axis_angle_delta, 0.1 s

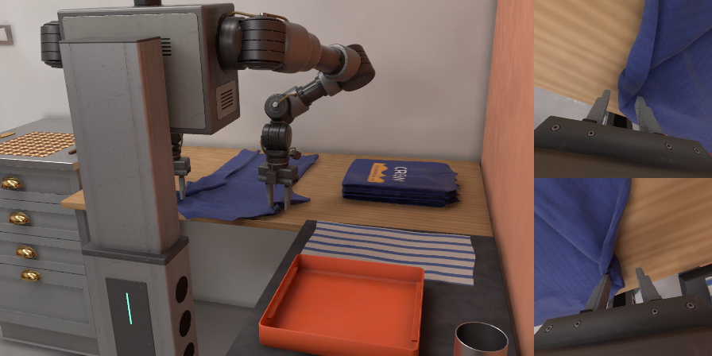R 338 -203 35, -1 0 -100, -18 -98 0, 44. L 341 146 35, 0 1 -100, 17 -99 -1, 44. Base. Camera -1057 -637 628, 90 30 -33, 31 -95 -4

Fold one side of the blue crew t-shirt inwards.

right position: 0.0 -0.1 1.0; rotation: 0.01 0.02 -1.00 0.5
left position: 0.0 0.1 1.1; rotation: 0.01 0.02 1.00 0.5
base: 0.0 0.0 0.0
